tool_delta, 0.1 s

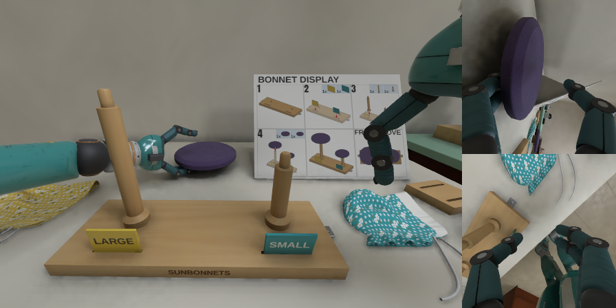R 202 103 160, 0 100 0, 70 1 -71, 52, tips 0 -35 146, 12 34 146, -12 34 146. L -115 200 491, 70 21 68, 15 -98 15, 80, tips 0 49 146, 12 -48 147, -12 -48 147. Base. Head 0 23. Camera 264, 0 39 92, 100 0 0

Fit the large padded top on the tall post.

R500500500t500500500i500500500m500501500 L500500500500500500479t500480500i500512500m500512500 B500500500
